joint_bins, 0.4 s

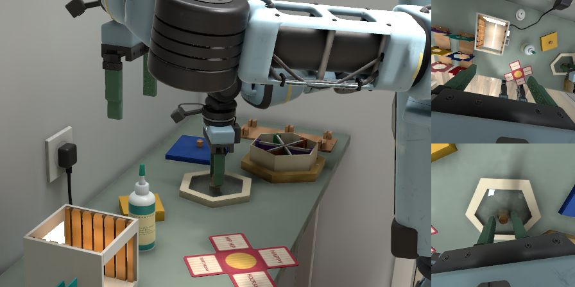R joints 51 29 -59 88 51 -93 17, 451 -185 37, -1 0 -100, 49 -87 0, 34. L joints 103 42 -86 99 96 -97 58, 455 213 324, 0 0 -100, 0 -100 0, 110. Torso joints 519. Base. Camera 12 1142 661, 30 -88 -37, -94 -33 4

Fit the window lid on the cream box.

127 127 127 126 127 130 127 78 128 128 128 128 128 128 128 255 128 128 128 128
